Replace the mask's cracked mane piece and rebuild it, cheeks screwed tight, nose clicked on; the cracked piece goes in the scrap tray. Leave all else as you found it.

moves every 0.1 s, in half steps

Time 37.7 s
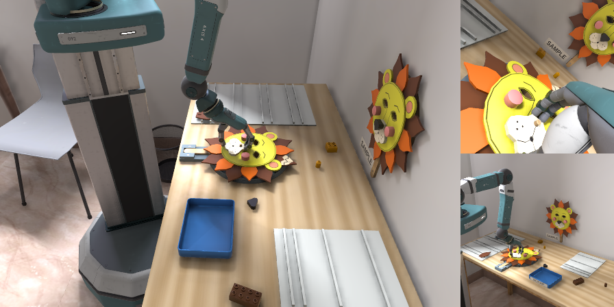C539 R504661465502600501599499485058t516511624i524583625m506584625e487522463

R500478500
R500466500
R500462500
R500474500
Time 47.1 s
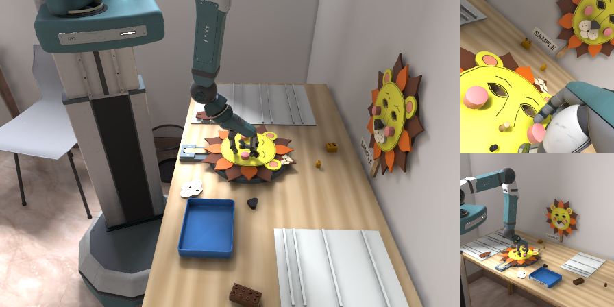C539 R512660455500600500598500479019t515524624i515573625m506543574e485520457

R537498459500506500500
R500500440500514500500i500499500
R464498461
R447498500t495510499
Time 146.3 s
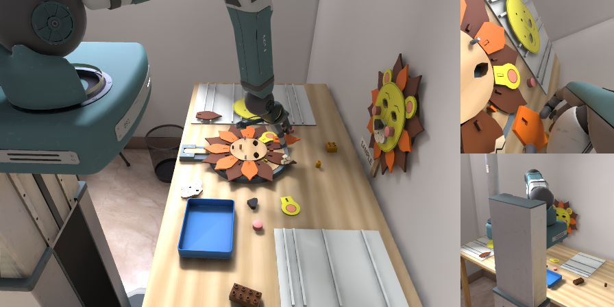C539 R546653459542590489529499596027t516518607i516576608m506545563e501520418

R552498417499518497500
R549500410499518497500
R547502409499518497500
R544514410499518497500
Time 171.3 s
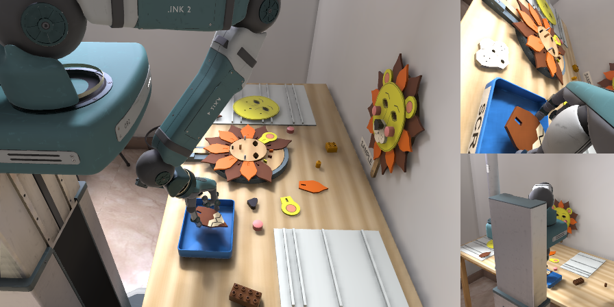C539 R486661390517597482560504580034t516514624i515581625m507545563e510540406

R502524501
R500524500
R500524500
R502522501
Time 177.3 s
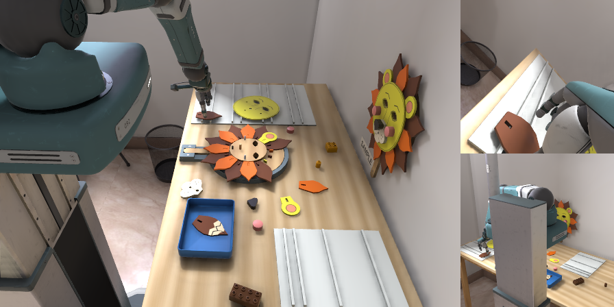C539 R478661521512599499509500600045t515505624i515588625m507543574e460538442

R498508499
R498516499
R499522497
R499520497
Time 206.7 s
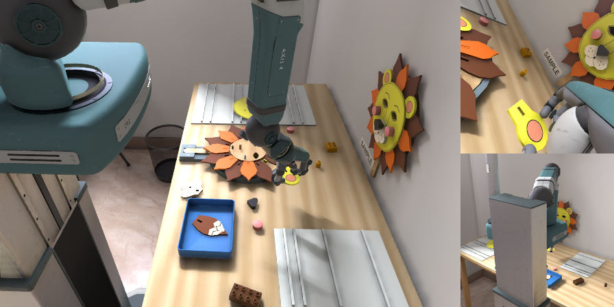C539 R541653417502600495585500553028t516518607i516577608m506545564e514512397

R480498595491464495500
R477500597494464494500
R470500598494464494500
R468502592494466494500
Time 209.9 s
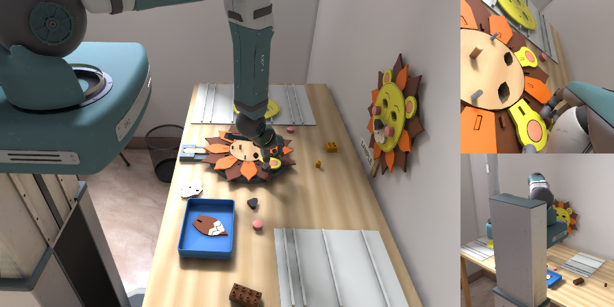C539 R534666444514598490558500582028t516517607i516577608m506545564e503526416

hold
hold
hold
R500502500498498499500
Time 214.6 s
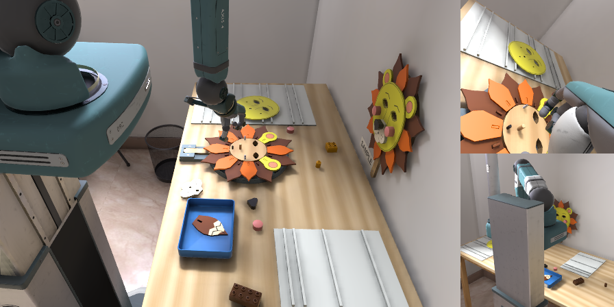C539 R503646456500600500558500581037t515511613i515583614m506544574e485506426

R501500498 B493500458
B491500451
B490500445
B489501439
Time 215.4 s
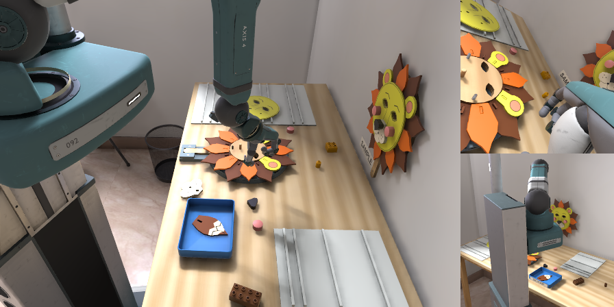C539 R523646424500600500583500556037t515511613i515583614m506544574e495506403

B486501419
B485501416
B485501414
B484501412
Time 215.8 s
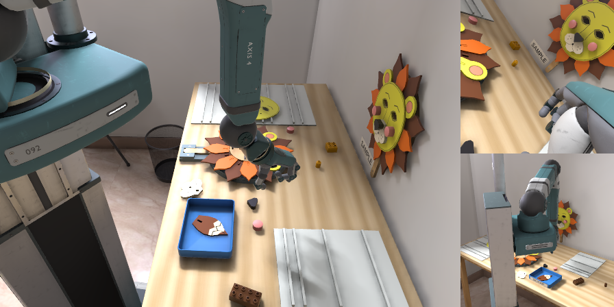C539 R530646400500600500594500534037t515511613i515583614m506544574e497506386

R499500497 B484501411
R499500497500502500500 B484501411
B485501412
R500500500500500500500 B485501413
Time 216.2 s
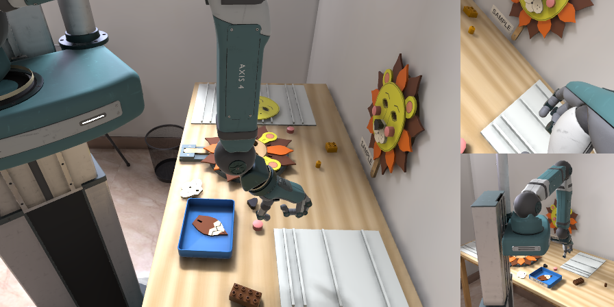C539 R530646372500600500600500509037t515511613i515583614m506544574e495506368

B485501415
B485501416
B485501419
B486501423
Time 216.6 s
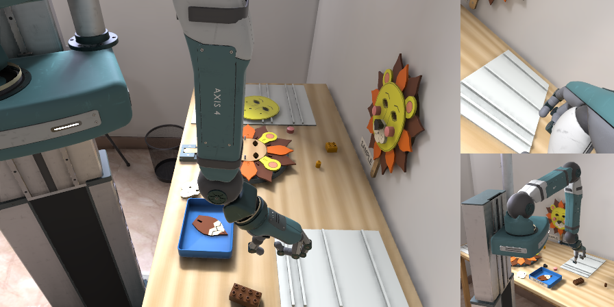C539 R524646348500600500599500485037t515511613i515583614m506544574e489506352

B487501427
B488501432
R500498500 B489501438
B490501443
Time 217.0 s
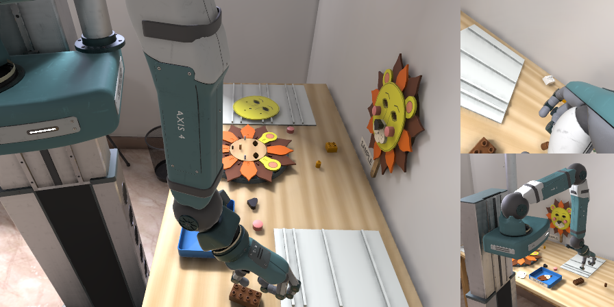C539 R515646330500600500594500467037t515511613i515583614m506544574e481506340

B491501449
B492501456
R500500500 B493501463
B494501469
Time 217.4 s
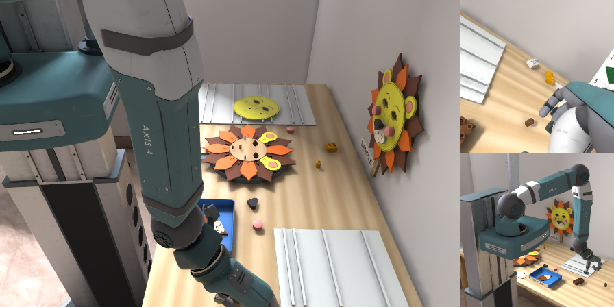C539 R508646320500600500589500455037t515511613i515583614m506544574e474505333

B496501476
R500500500 B497501483
R502500501 B498500491
B498500497
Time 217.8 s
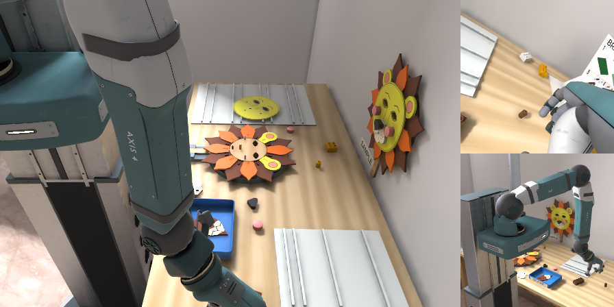C539 R505646316500600500587500452037t515511613i515583614m506544574e472506330

R499500502 B492500500
B482500500
B471500500
B461500501
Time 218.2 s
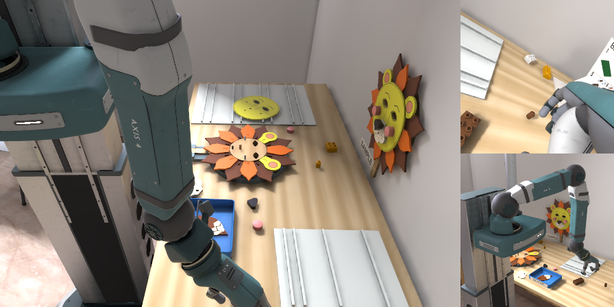C539 R504646324500600500587500451037t515511613i515583614m506544574e471506337

B452500502
B444500502
B438500501
B434500500
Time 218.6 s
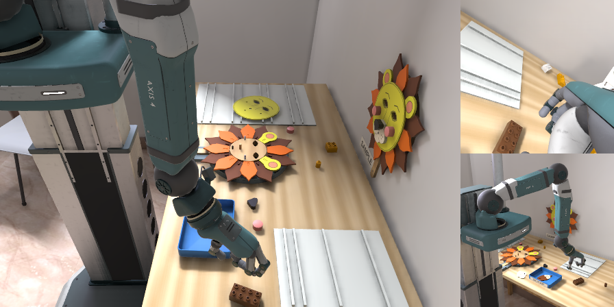C539 R504646348500600500587500451037t515511613i515583614m506544574e471506359

B431500500
B429500500
B429500500
B430500499
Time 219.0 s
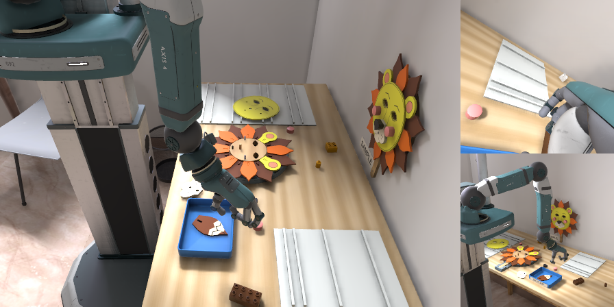C539 R504646378500600500587500451037t515511613i515583614m506544574e471506388

B434500499
B439500499
B446500500
B453500500
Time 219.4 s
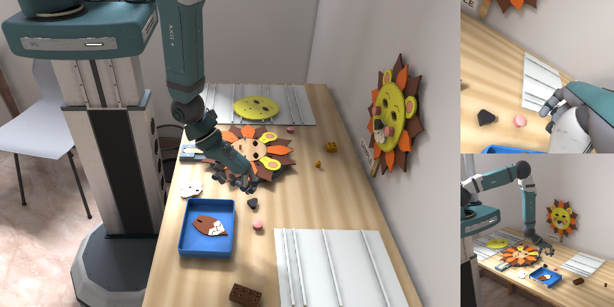C539 R503646402500600500587500451037t515511613i515583614m506544574e470506414

B462500500
B471500499
B482500500
hold
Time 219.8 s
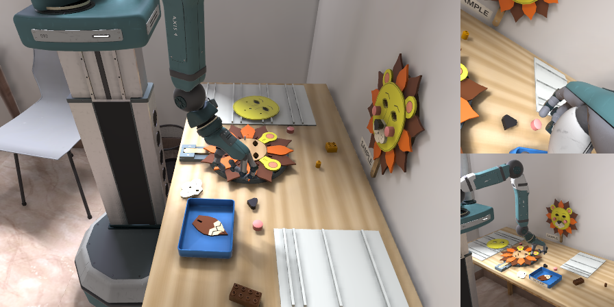C539 R503646413500600500587500451037t515511613i515583614m506544574e470506426

B498500509
B496500524
R501500503 B492500543
R502498508 B490500558
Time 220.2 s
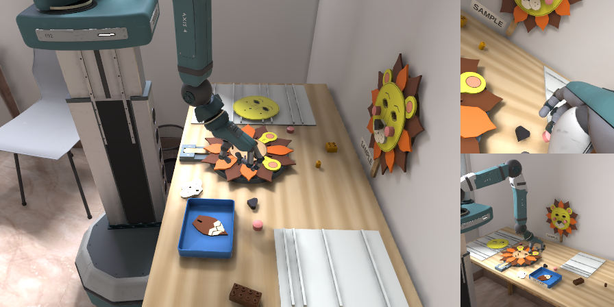C539 R509646424500600500591500459037t515511613i515583614m506544574e473506433

B489500566
R501500498500500500500 B489499567
B490500562
B491500551
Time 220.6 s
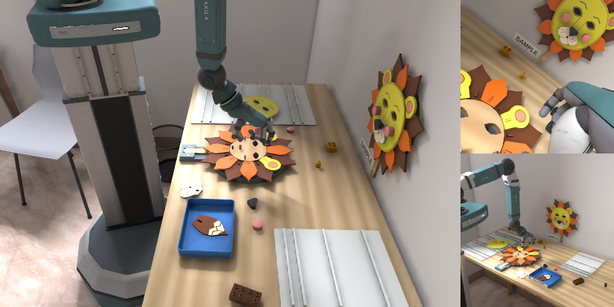C539 R517646450500600500597500476037t515511613i515583614m506544574e481506452

R498500499 B494500535
B497500517
hold
R499500497
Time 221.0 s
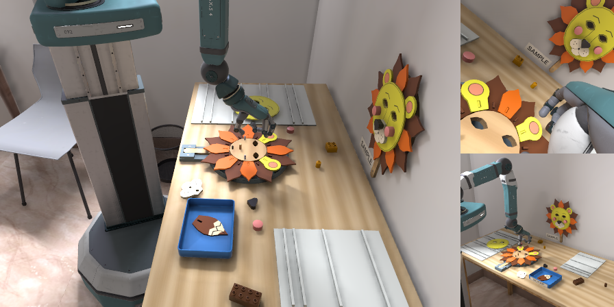C539 R518646456500600500598500481037t515511613i515583614m506544574e482506459

hold
hold
hold
hold
Rt500499502i500502503m500500503
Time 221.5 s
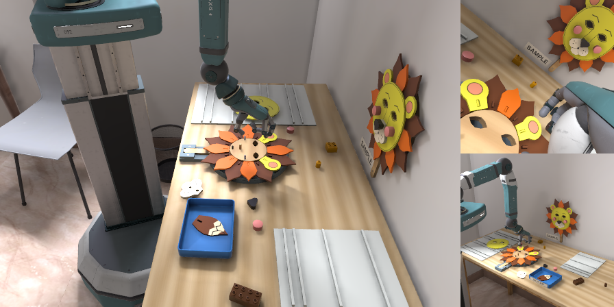C539 R518646456500600500598500480037t515511613i515583614m506544574e482506459

Rt502492507i502510509m499504520
Rt501485510i506517510m498523541
Rt501481507i505516507m499547544
Ri506511502m501550530
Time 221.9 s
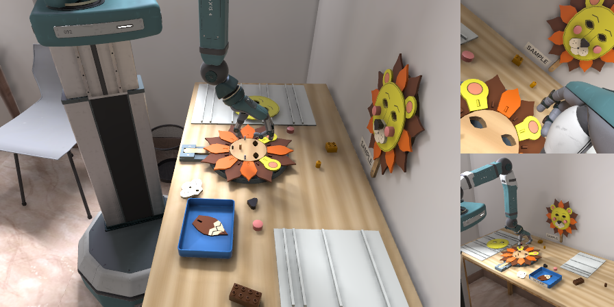C539 R518646456500600500598500480071t516496623i520601625m504563615e482506459

Rt501492500i504505500m502539510
Rt499496500m502523502
hold
Rm500505500
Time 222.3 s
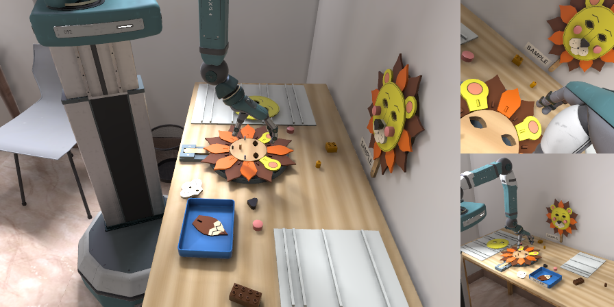C539 R518646456500600500598500480096t516488623i524606624m507605626e482506459

R501500503t499509501i500496501m500496499
R512502519500494500500t499514501i500488501m500488499
R527504538498488499500t500515501i500487501m500488500
R540506560498482499500t500513500i500489500m500487500
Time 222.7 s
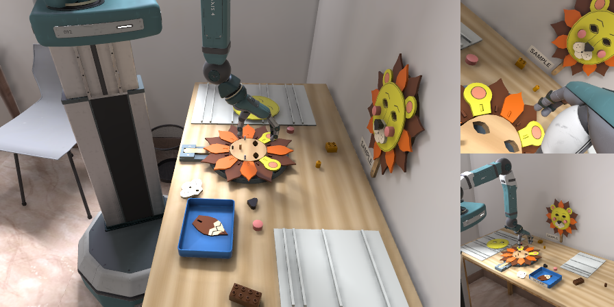C539 R521647460500600500599500485080t515500624i524594626m507596625e483506462

R547508575498480499500t500506500i500490499m500487500
R550508586497476501500t500507500i500491500m500494500
R548506594497476501500i500496500m500495500
R545506599498476499500t500506500i500499500
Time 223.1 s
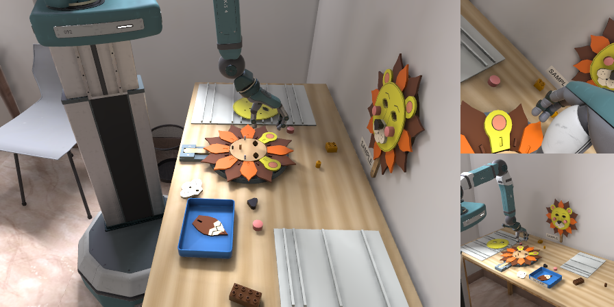C539 R530648474500600498600500499061t515508624i524584625m506586625e485509473

R541508602498476499500t501519498i500492500m500491499
R536508603498476499500t500506500i500496500m500497500
R532508606498478499500t500496500i501500500m500501500
R525508606499478497500i500504500
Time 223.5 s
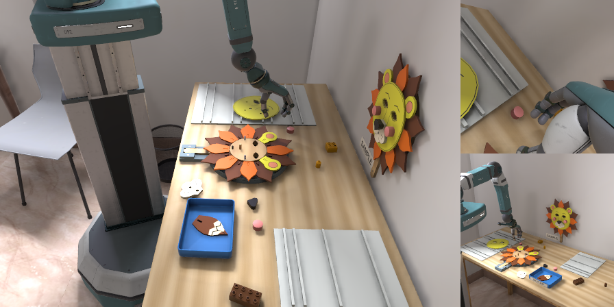C539 R538650497501600497598500518047t515518624i524580625m506581625e485513486

R522506607499478497500i500503500
R517506607498478499500
R514506609498478499500
R509508609498478499500
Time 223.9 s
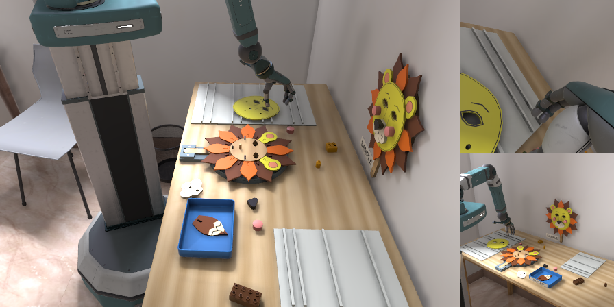C539 R543651518502600496594500534056t515511624i524583625m506583625e483517498

R505510604499480497500
R502522582501484498500
R499540555500490500500
R498548529
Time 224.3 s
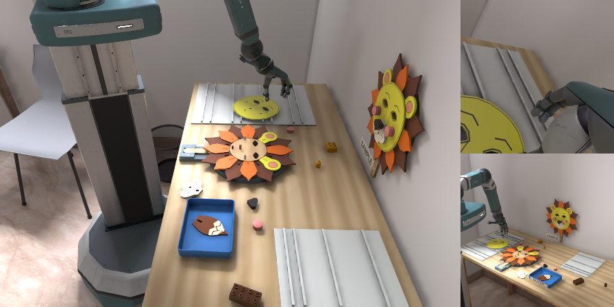C539 R543655534503600495590499544057t515511624i524583625m506583625e481525507

R498544512
R498528503501500498500
R500510500
hold
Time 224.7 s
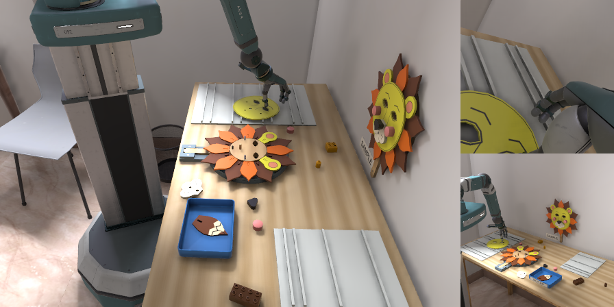C539 R543663537503600495589499545057t515511624i524583625m506583625e481532507

hold
R498510499502502501500
R497522498502504501500
R497526498
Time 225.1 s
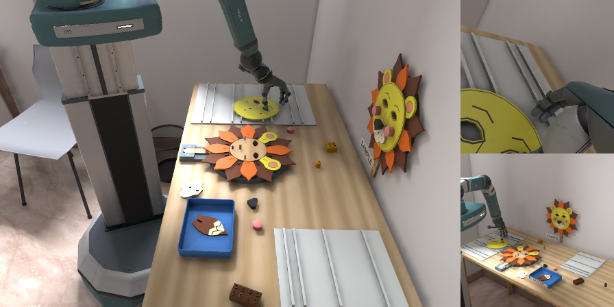C539 R543666536503600496590499543057t515511624i524583625m506583625e481533507

R498520499
R502510501
hold
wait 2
Rt500506500i500495500m500495500
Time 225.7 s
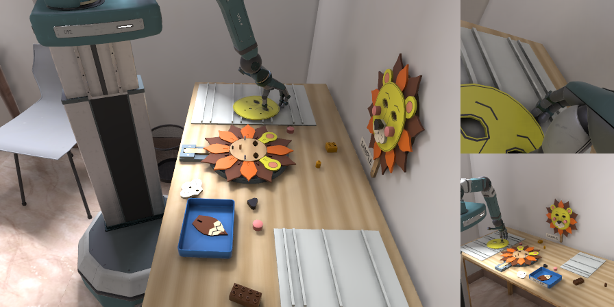C539 R543668536503600496590499543057t515511624i524583625m506583625e481536507

hold
Ri500495500
Rt500499500i500499500m500496500
Rm500496500
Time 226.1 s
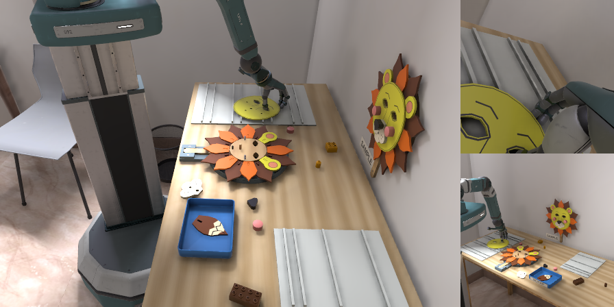C539 R543668536503600496590499543049t515515624i524579626m506578625e481536507

Rm500496500
Rm500496500
Rm500496500
Rt500503500i500498500m500499500
Rt500510499i500496499m500498499
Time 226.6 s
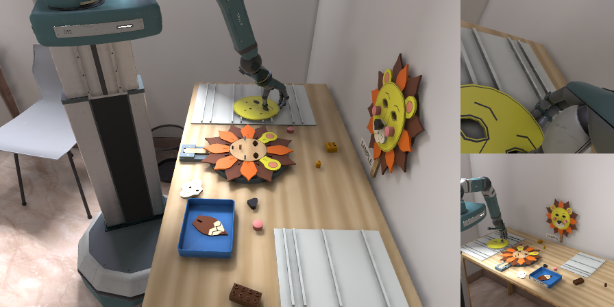C539 R543668536503600496590499543048t515513624i524578626m506574625e481536507

Rt501516498i499493499m500495498
Rt501517498i499493499m500494498
R498494499t501516498i499492499m500492498
R498486499i500491499
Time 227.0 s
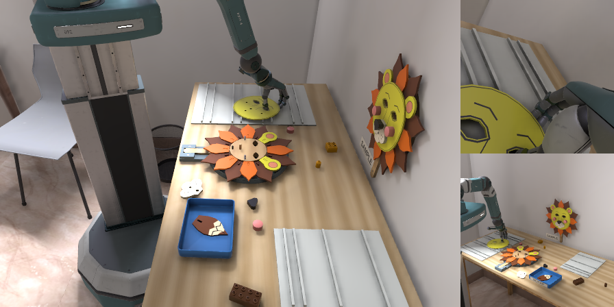C539 R543667536503600496590499543044t515516624i523578625m507574625e481536507

R500478500
R499472502
R499474502
hold
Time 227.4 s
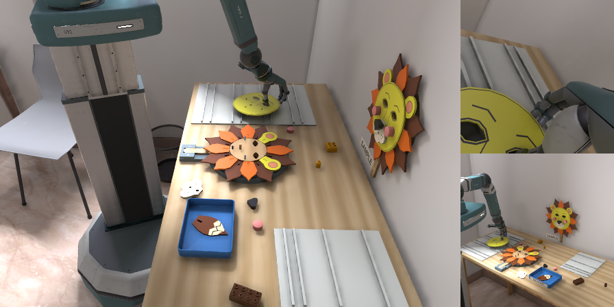C539 R543662536503600497590499543044t515516624i524577625m507573625e481531507

R500496500
hold
hold
R500474500
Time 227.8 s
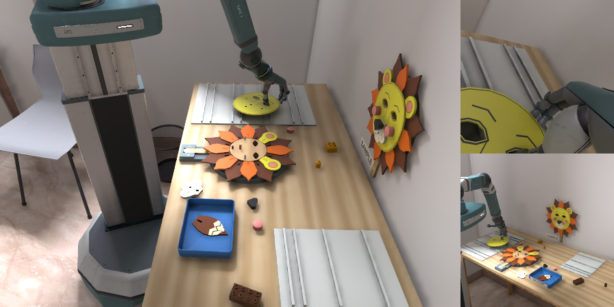C539 R543662536503600496590499543044t515516624i524577625m507573625e481531507

R501448494500502500500
R503436470500506500500
R504446440500510500500
R505468415500516500500
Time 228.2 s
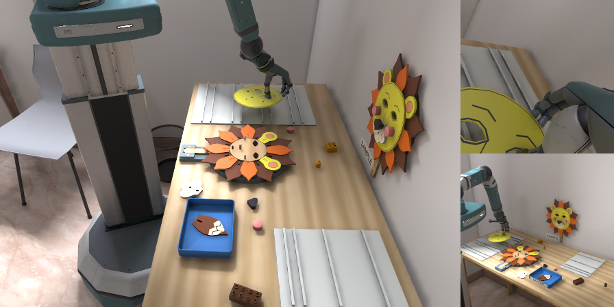C539 R544650528503600497592498539044t515516624i524577625m507573625e482519504

R504488396499518502500
R502498388499520502500
R497500388499520502500
R492500389500520500500
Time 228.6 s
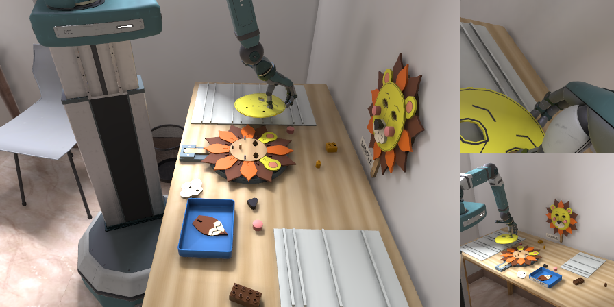C539 R544650506502600496597499525044t515516624i524577625m507573625e484515493

R487500389500520500500
R484500387500520500500
R478500389500522500500
R474500388500522500500
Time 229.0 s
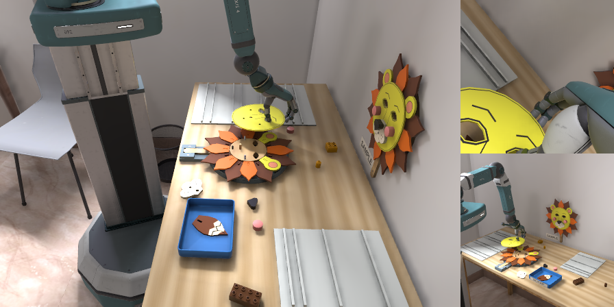C539 R540650484502600496600499510044t515516624i524577625m507573625e486513480

R470500391499520502500
R465500392497520501500
R460502397500522500500
R462506409500520500500
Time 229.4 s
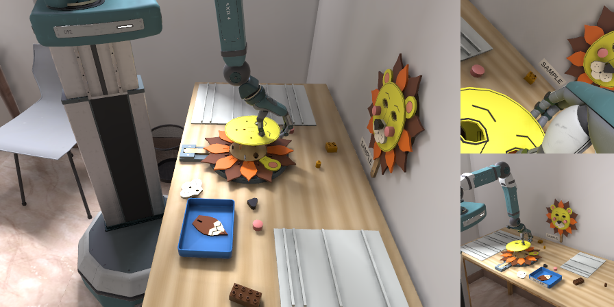C539 R533650463501600496600499494044t515516624i524577625m507573625e485512467

R467512428499516502500
R479526456
R492536482
R499526495t502517497i499492499
